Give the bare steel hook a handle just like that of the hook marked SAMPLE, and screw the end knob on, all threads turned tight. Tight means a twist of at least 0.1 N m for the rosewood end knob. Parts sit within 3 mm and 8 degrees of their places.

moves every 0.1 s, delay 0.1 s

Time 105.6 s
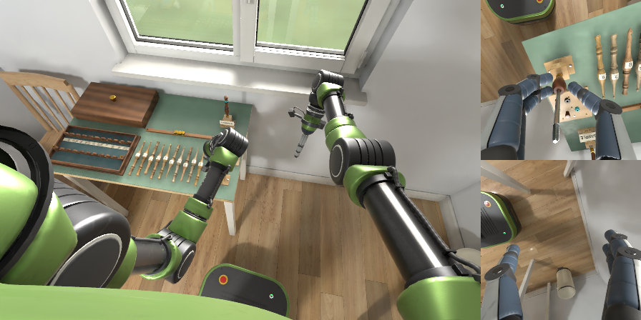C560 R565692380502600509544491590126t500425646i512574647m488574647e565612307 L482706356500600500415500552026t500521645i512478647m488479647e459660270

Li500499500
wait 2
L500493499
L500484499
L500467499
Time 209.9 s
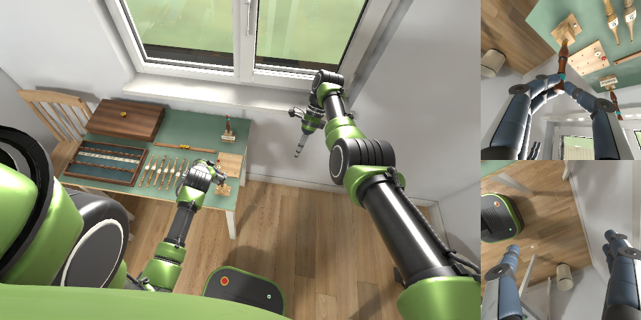C560 R565692380502600509544491590126t500425646i512574647m488574647e565612307 L483718355542586529441501581003t500511644i512491646m488490646e449659241

hold
L498498499t500486493i500511495m500511495
L497498500t500501500i500501500m500501500
Lt500502500i500499500m500499500
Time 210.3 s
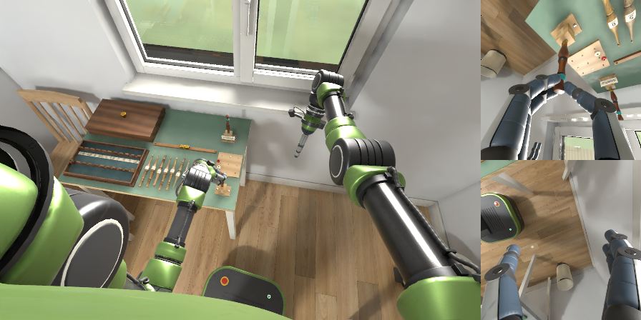C560 R565692380502600509544491590126t500425646i512574647m488574647e565612307 L483718355541586529442501581004t500511644i512491646m488490646e449659241

Lt500503500i500497500m500498500
L500499499t500502500i500496500m500496500
Lt500506500i500490500m500492499
Lt500508500i500491500m500492499
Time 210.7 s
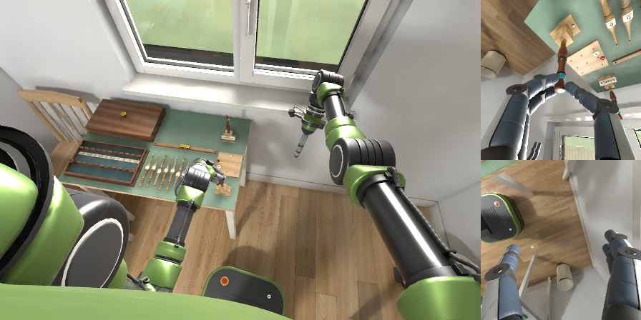C560 R565692380502600509544491590126t500425646i512574647m488574647e565612307 L482717356541586529442500582011t500515645i512487646m488486647e449659241

Lt500505500m500495500
L500500499i500497500
hold
L500500498500495500500
L501499497500486500500t500500501
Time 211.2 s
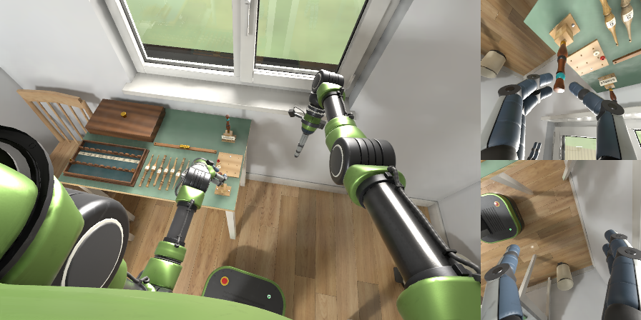C560 R565692380502600509544491590126t500425646i512574647m488574647e565612307 L482718356541586529442500582024t500521645i512480646m488480646e449659241

L502500496499473500500
L502499496499459500500
L502499497500454500500
L502498498501457501500
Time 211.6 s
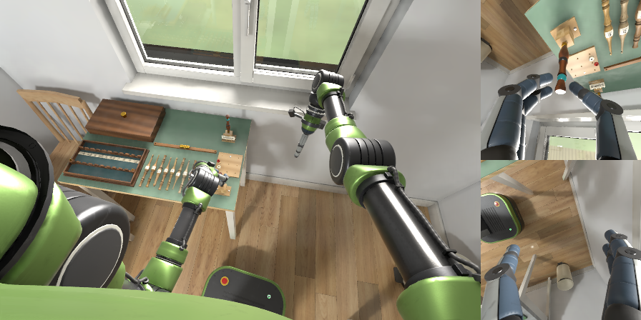C560 R565692380502600509544491590126t500425646i512574647m488574647e565612307 L482718355533587537424502566024t500521646i512480646m488480647e447659242

L501498499501468501500
hold
hold
L500499499500498500500
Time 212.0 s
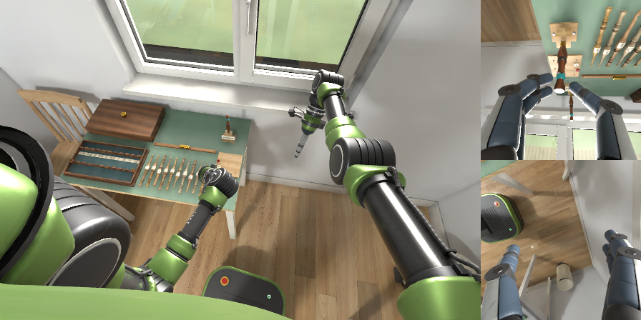C560 R565692380502600509544491590126t500425646i512574647m488574647e565612307 L482718355516587547405500532024t500521646i512480646m488480647e447660248

L500499498
hold
hold
hold
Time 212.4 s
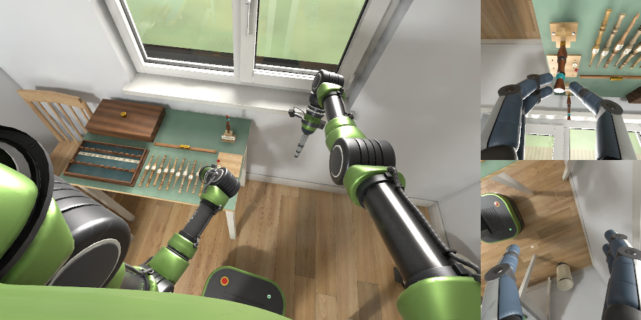C560 R565692380502600509544491590126t500425646i512574647m488574647e565612307 L482718355515587548404500529024t500521646i512480646m488480647e448660249

hold
L499500499t500495500i500504500m500504500
Lt500494500i500505500m500505500
Lt500494500m500505500
L500499499t500494500i500505500m500505500
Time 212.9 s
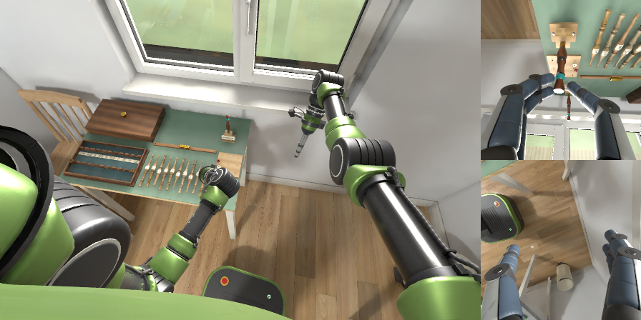C560 R565692380502600509544491590126t500425646i512574647m488574647e565612307 L482718355515587548404500529017t500517646i512483647m488483647e447660249

Lt500494500i500505500m500505500
Lt500494500i500505500m500505500
Lt500499500i500505500m500501500
Li500502500m500500499
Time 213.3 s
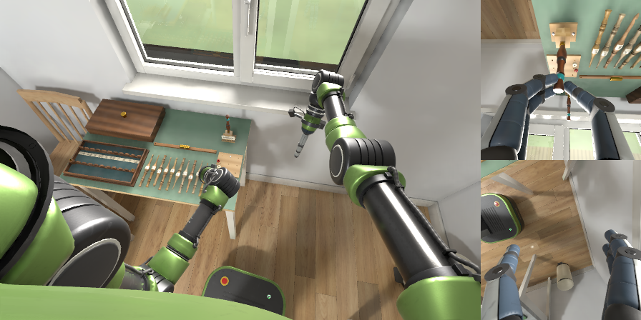C560 R565692380502600509544491590126t500425646i512574647m488574647e565612307 L482718355515587548404500529008t500512646i512488647m488486647e447660249

Lt500488494i500507497m500510496
Lt500477488i500514493m500518492
Lt500477488i500515493
L501499499t500480490
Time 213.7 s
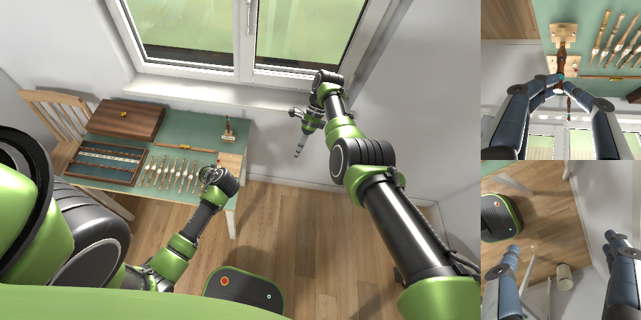C560 R565692380502600509544491590126t500425646i512574647m488574647e565612307 L482718355515587548404500529004t500510645i512490646m488487646e447660249

L502498499t500478488i500516493m500519492
L503498499t500475486i500518491m500521490
L503499500t500473484i500520490m500523489
L503499500
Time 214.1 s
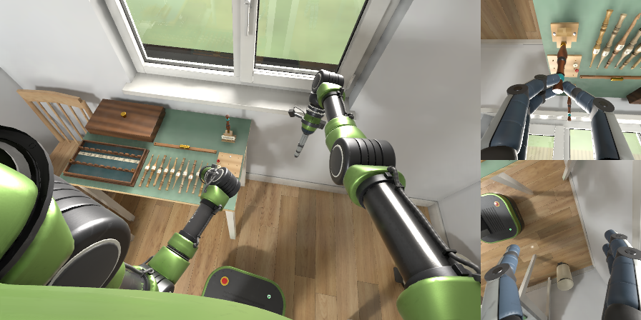C560 R565692380502600509544491590126t500425646i512574647m488574647e565612307 L483718355515587548404501529004t500510645i512490645m488488646e448660249

L503499500500501500500
L503499499501508500500i500519491
L502499499501516500500
L501499499501522500500
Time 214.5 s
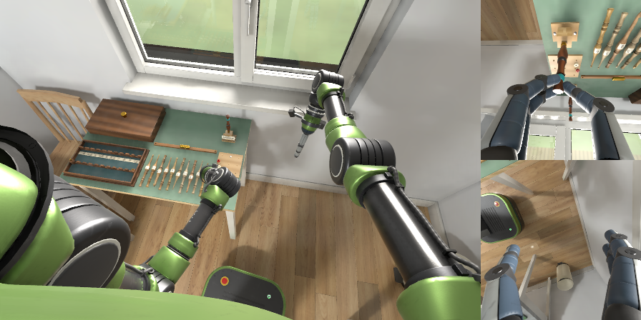C560 R565692380502600509544491590126t500425646i512574647m488574647e565612307 L483718355516587547405501530003t500510645i512491645m488488646e448660249

L500499499500524500500
L500499498501525500500
L500499498501525500500
L500499498501525500500
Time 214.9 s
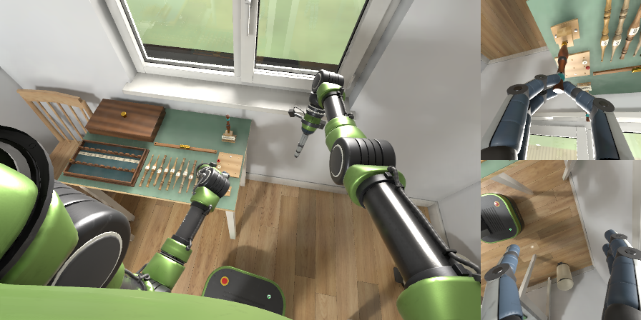C560 R565692380502600509544491590126t500425646i512574647m488574647e565612307 L483718355527587542415501553002t500510645i512491645m488490646e447660244

L499499498501524501500
L499499498501517501500m500518491
L499498497502510501500
hold
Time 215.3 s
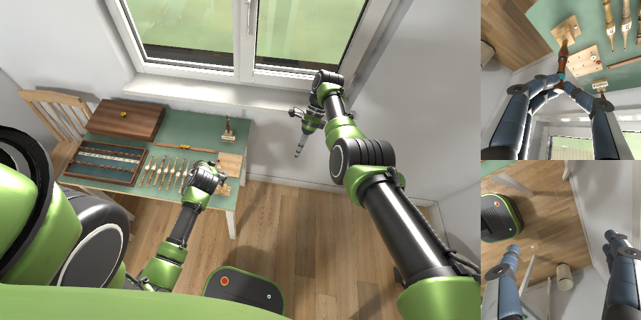C560 R565692380502600509544491590126t500425646i512574647m488574647e565612307 L483718355537587533432501574002t500510645i512490645m488492646e448659241

hold
hold
L499499498t500479488i500515493m500513493
L497499499t500493497i500505498m500505498
Lt500501500i500499500m500499500
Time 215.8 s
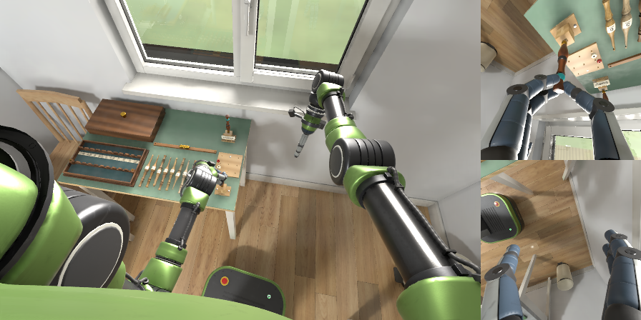C560 R565692380502600509544491590126t500425646i512574647m488574647e565612307 L483718355538586533434501575002t500510645i512490645m488491646e448659241

L498499499t500502500i500498500m500498500
L499499499t500503500i500497500m500497500
Lt500503500i500496500m500496500
Lt500509500i500491501m500491500
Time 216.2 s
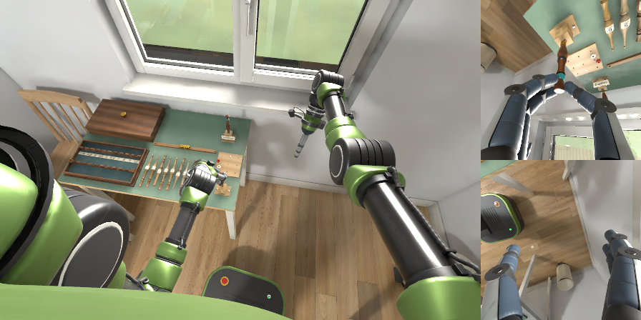C560 R565692380502600509544491590126t500425646i512574647m488574647e565612307 L482718356538586533434500575009t500514645i512487646m488488646e448659241

Lt500509500i500493501m500491500
Lt500506500i500496501m500494500
Lt500502500i500499500m500498500
L501499498500496500500
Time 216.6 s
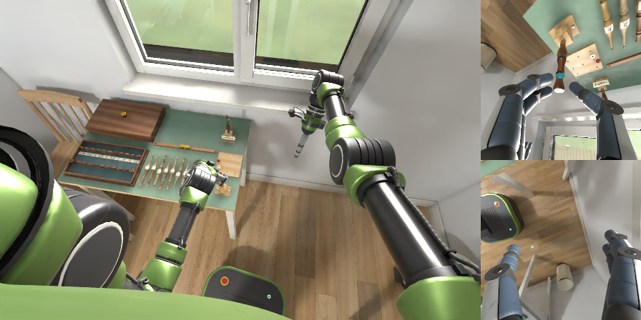C560 R565692380502600509544491590126t500425646i512574647m488574647e565612307 L482718356538586533434500575025t500522645i512480647m488480646e448659241

L501499498499489500500t500499500
L502500497499477500500
L502500497499466500500
L502499497500461500500
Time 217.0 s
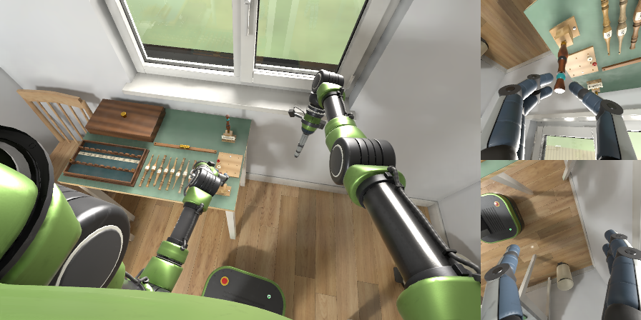C560 R565692380502600509544491590126t500425646i512574647m488574647e565612307 L482718356534587536427501568024t500521645i512480646m488480646e447659242

L501498498501464500500
L501498498501473500500
hold
hold
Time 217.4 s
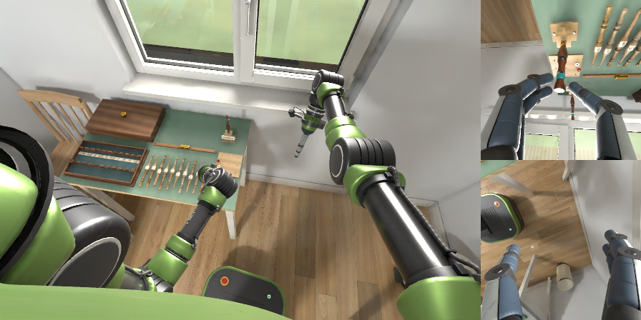C560 R565692380502600509544491590126t500425646i512574647m488574647e565612307 L482718355516586548405501531024t500521645i512480646m488480646e447660247

hold
L500499499
hold
hold
L501491499
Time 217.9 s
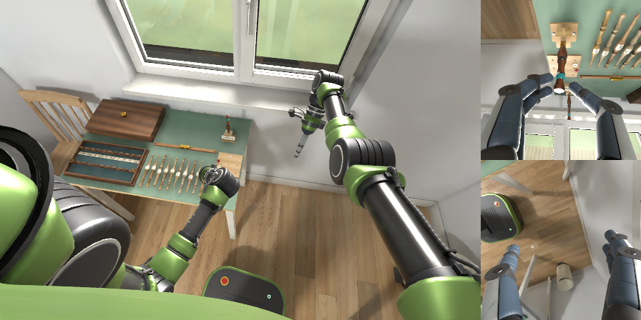C560 R565692380502600509544491590126t500425646i512574647m488574647e565612307 L482718355515586548404501529024t500521645i512480646m488480646e448660249

L501483499499500501500
L501470499495500502500
L500462500489500503500
L500456502482500505500
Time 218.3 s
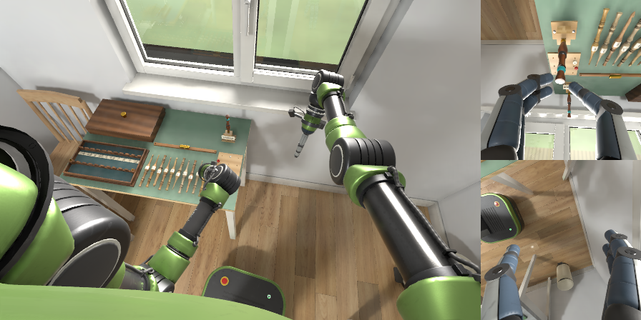C560 R565692380502600509544491590126t500425646i512574647m488574647e565612307 L482712355514588546404500529024t500521645i512480646m488480646e448660249

L500455502476500507500
L501463502474500508500
L502473502474500507500
L501485501478500506500
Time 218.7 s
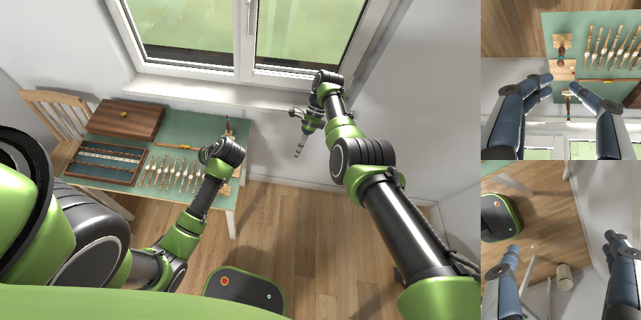C560 R565692380502600509544491590126t500425646i512574647m488574647e565612307 L482700355508596526404500529024t500521645i512480646m488480646e454661260

L501492500483500505500
L500496499489500504500
L500498499493500502500
L500499499496500501500
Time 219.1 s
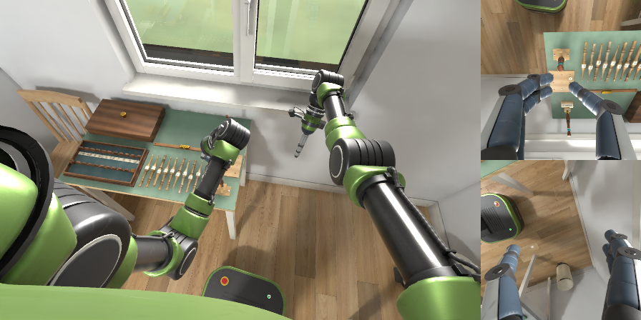C560 R565692380502600509544491590126t500425646i512574647m488574647e565612307 L482696355502600504404500529024t500521645i512480646m488480646e460660271

L500500499497500501500
hold
hold
L500499499499500500500
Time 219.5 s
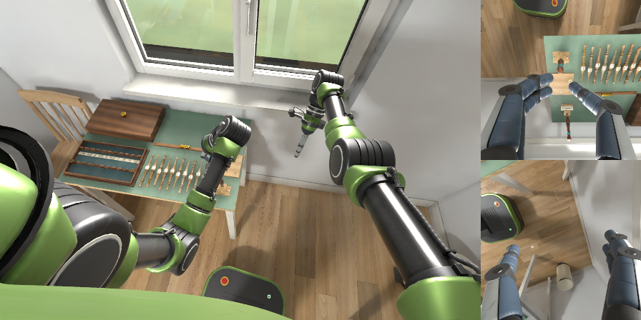C560 R565692380502600509544491590126t500425646i512574647m488574647e565612307 L482696355501600501404500528024t500521645i512480646m488480646e461659274

hold
hold
hold
hold
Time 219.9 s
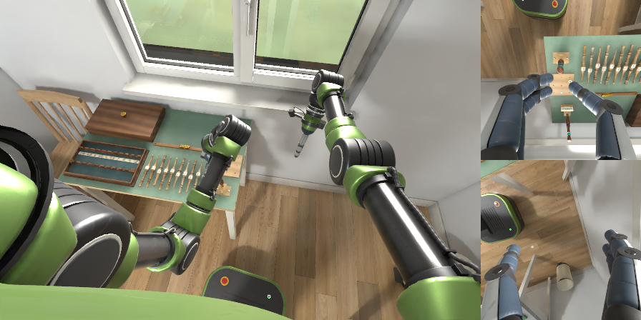C560 R565692380502600509544491590126t500425646i512574647m488574647e565612307 L482696355501600500404501528024t500521645i512480646m488480646e461659274

hold
hold
hold
hold
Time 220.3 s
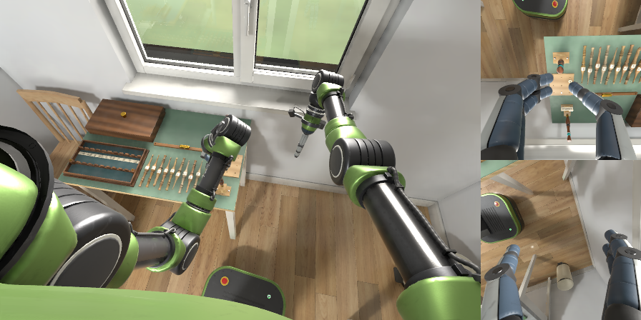C560 R565692380502600509544491590126t500425646i512574647m488574647e565612307 L482696355501600500404501528024t500521645i512480646m488480646e461659274

hold
hold
hold
hold
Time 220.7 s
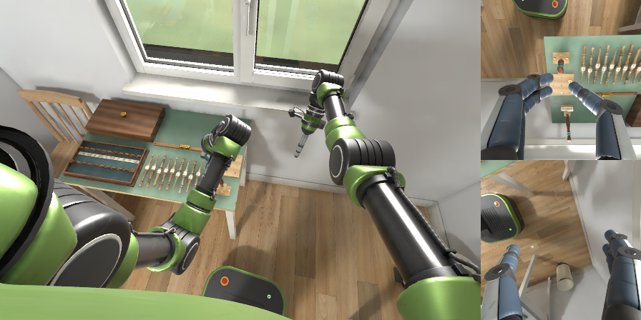C560 R565692380502600509544491590126t500425646i512574647m488574647e565612307 L482696355501600500404501528024t500521645i512480646m488480646e461659274

done
